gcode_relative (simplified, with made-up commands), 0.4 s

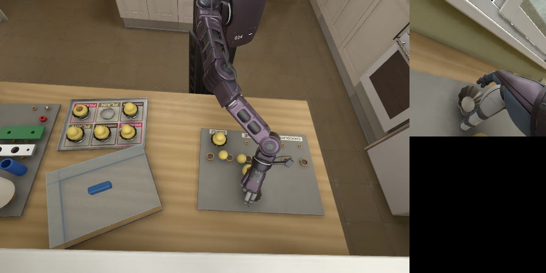R 696 -284 48, 14 4 -99, 54 -84 5, 80, tips 12 -7 104, 20 86 105, 5 86 105, -8 34 56, -18 33 50. Base. Camera 754 -566 770, -40 28 -87, 46 89 7

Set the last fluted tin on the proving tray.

G91 G1 X1.0 Y-0.3 Z-8.5 A0.0 B0.0 C0.0 S75.8
M100 (thumb) -0.2 5.7 0.3
M100 (index) 0.1 -6.3 0.2
M100 (middle) 0.0 -6.6 0.0
